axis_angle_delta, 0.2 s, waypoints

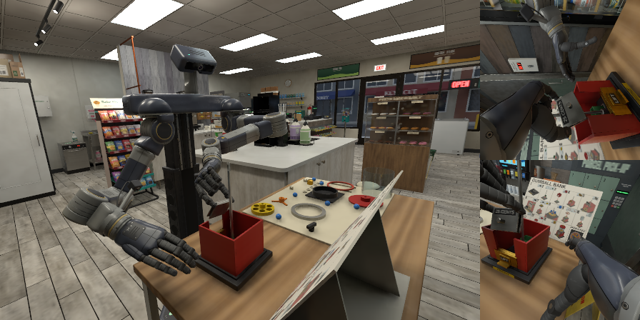R 455 -396 974, 17 50 -85, 96 11 26, 96, tips 15 -33 110, 21 126 110, 4 127 112, -12 127 108, -30 122 87. L 464 -247 1068, 80 -3 -60, -12 97 -20, 40, tips 12 -9 124, 13 -84 125, 6 -45 63, -10 -43 56, -22 -42 51. Base. Camera 895 -628 1314, -66 72 -22, 74 67 -4

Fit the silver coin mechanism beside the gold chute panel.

right position: 0.0 0.0 0.0; thumb: -0.1 -0.1 -0.1; index: 0.0 0.0 0.0; middle: 0.0 0.0 0.0; ring: 0.0 0.0 0.0; little: 0.0 0.1 0.0
left position: -0.3 0.0 -0.2; gripper: 2.5; thumb: 0.2 -3.8 -0.9; index: 0.6 3.9 -1.0; middle: 0.0 0.0 0.0; ring: 0.0 0.0 0.0; little: 0.0 0.0 0.0
base: 0.0 0.0 0.0
